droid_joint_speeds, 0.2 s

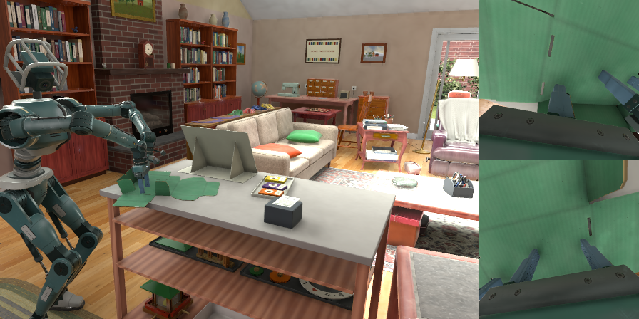R joints 98 7 -125 74 104 -58 61, 528 -34 15, 10 0 -99, 2 -100 0, 80. L joints 94 29 -115 86 108 -59 51, 488 102 27, -6 -23 -97, 4 -97 23, 0. Torso joints 356. Base. Camera 1056 -1677 608, -4 97 -26, 100 4 2

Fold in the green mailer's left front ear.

[0.00, 0.00, 0.00, 0.00, 0.00, 0.00, 0.00, 0.27, -0.01, -0.11, 0.02, 0.13, 0.00, -0.02, 0.23, 1.00, 0.000, 0.000, 0.000, 0.00]
